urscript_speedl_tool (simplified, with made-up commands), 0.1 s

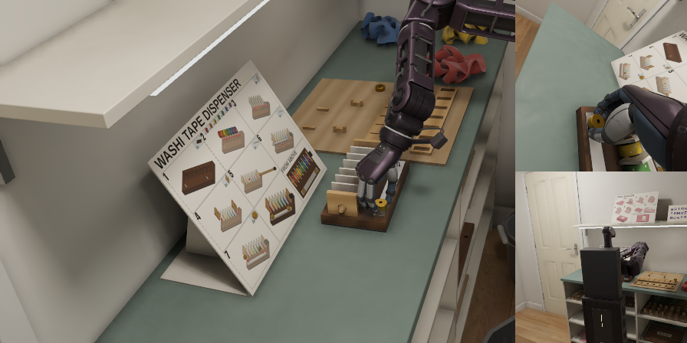R 137 740 1016, 1 100 -1, -88 0 -48, 22, tips 12 20 105, 20 54 105, 5 55 104, -8 36 47, -18 35 42. Base. Camera 785, -7 53 85, 99 14 0

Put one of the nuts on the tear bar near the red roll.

speedl(in_tool([0.001, 0.003, -0.032, 0.00, 0.00, 0.00]), a=5)
rq_move(143)
set_thumb([0.000, -0.021, 0.001])
set_index([0.001, 0.033, 0.001])
set_middle([0.000, 0.022, 0.000])
set_ring([0.001, -0.012, 0.013])
set_little([0.000, 0.000, 0.000])
set_base([0.000, 0.000, 0.00])
